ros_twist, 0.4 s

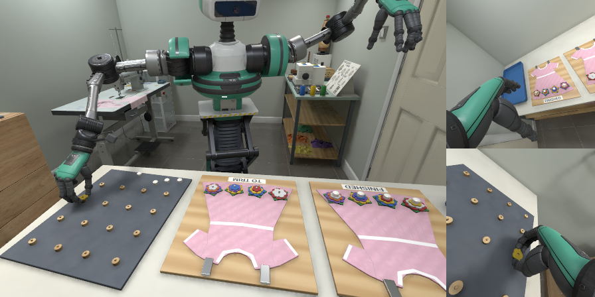R 474 -532 830, 4 -1 -100, 89 -45 4, 22, tips 15 28 124, 24 65 125, 6 64 125, -9 40 59, -21 40 54. L 446 396 1220, 0 0 -100, -100 0 0, 96, tips 15 12 123, 21 -106 124, 4 -106 125, -13 -107 122, -28 -104 102. Base. Camera 1083 -152 1264, -89 10 -45, 13 99 -3

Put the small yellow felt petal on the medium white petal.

right_twist: {linear: {x: 0.014, y: 0.135, z: 0.077}, angular: {x: 0.00, y: 0.00, z: 0.00}}
right_gripper: {position: 0.007}
right_thumb: {thumb_x: 0.000, thumb_y: 0.000, thumb_z: 0.000}
right_index: {index_x: 0.000, index_y: 0.000, index_z: 0.000}
right_middle: {middle_x: 0.000, middle_y: 0.000, middle_z: 0.000}
right_ring: {ring_x: -0.001, ring_y: 0.002, ring_z: -0.003}
right_little: {little_x: -0.001, little_y: 0.002, little_z: -0.003}
left_twist: {linear: {x: 0.000, y: 0.000, z: 0.000}, angular: {x: 0.00, y: 0.00, z: 0.00}}
left_gripper: {position: 0.096}
left_thumb: {thumb_x: 0.000, thumb_y: 0.000, thumb_z: 0.000}
left_index: {index_x: 0.000, index_y: 0.000, index_z: 0.000}
left_middle: {middle_x: 0.000, middle_y: 0.000, middle_z: 0.000}
left_ring: {ring_x: 0.000, ring_y: 0.000, ring_z: 0.000}
left_little: {little_x: 0.000, little_y: 0.000, little_z: 0.000}
cmd_vel: {linear: {x: 0.000, y: 0.000}, angular: {z: 0.000}}
